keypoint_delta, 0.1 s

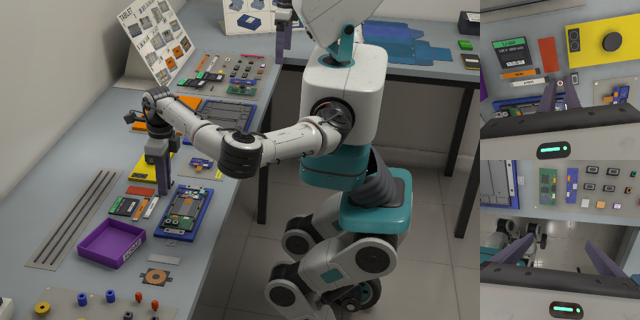R 162 762 1887, 0 100 0, 26 0 96, 128. L -186 893 1258, 0 100 -1, 20 1 98, 19. Base. Camera 1726, 1 54 84, 100 -2 0

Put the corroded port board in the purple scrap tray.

R500500500 L500496500500500500500500500 B500500500
